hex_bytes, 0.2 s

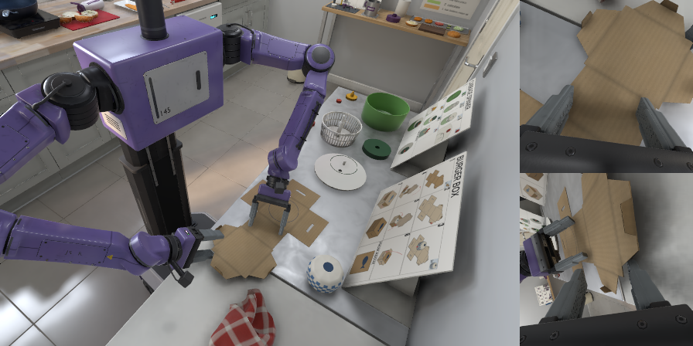R -74 705 410, 69 56 46, -36 82 -44, 56. L 76 727 492, -18 74 -65, -96 0 27, 84. Base. Camera 747, 6 71 70, 100 -8 0

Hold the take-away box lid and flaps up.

83A7388248657F4829894800800800800800800188800800800
